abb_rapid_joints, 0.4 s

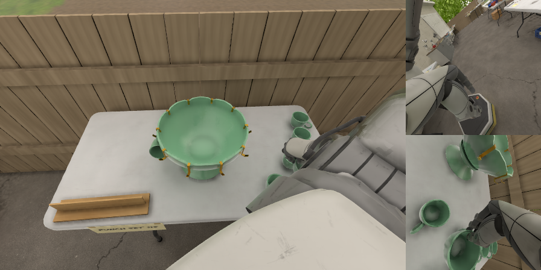R joints 4 116 -96 137 -43 -51 108, 191 -541 147, -12 -47 -87, 98 10 -19, 0, tips 17 42 134, 26 57 136, 6 55 135, -11 47 60. L joints 96 68 -90 116 127 -104 -137, 484 298 353, 0 0 -100, 93 -37 0, 21, tips 14 -25 134, 16 -76 135, 7 -47 80, -11 -43 71. Torso joints 774. Base. Head -38 50. Camera 114 -48 727, 50 -39 -77, -61 -79 0
T_ROB_R: MoveAbsJ [3.7,115.6,-95.6,136.6,-42.7,-50.6,107.7], vmax, fine, tool0;
T_ROB_R: g_MoveTo 0.0;
T_ROB_R: Set_thumb [17.1,42.1,134.4];
T_ROB_R: Set_index [25.7,57.1,136.0];
T_ROB_R: Set_middle [6.3,55.4,134.7];
T_ROB_R: Set_ring [-10.7,47.0,60.3];
T_ROB_L: MoveAbsJ [95.7,68.3,-89.9,115.7,127.3,-104.5,-137.2], vmax, fine, tool0;
T_ROB_L: g_MoveTo 20.7;
T_ROB_L: Set_thumb [14.4,-24.8,133.9];
T_ROB_L: Set_index [16.4,-76.4,135.3];
T_ROB_L: Set_middle [7.0,-47.1,80.1];
T_ROB_L: Set_ring [-10.8,-43.4,70.9];
Set_torso [773.7];
Set_base [0.0,0.0,0.0];
Set_head [-37.6,50.3];

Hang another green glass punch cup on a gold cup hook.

T_ROB_R: MoveAbsJ [1.5,111.8,-95.0,136.6,-54.5,-54.2,90.5], vmax, fine, tool0;
T_ROB_R: Set_thumb [17.1,61.1,127.2];
T_ROB_R: Set_index [22.7,45.1,131.0];
T_ROB_R: Set_middle [5.7,49.2,131.6];
T_ROB_R: Set_ring [-10.7,47.1,60.3];
T_ROB_L: g_MoveTo 20.2;
T_ROB_L: Set_thumb [14.7,-24.0,133.9];
T_ROB_L: Set_index [16.3,-76.1,135.2];
T_ROB_L: Set_middle [6.9,-47.3,80.3];
T_ROB_L: Set_ring [-10.8,-43.6,70.8];
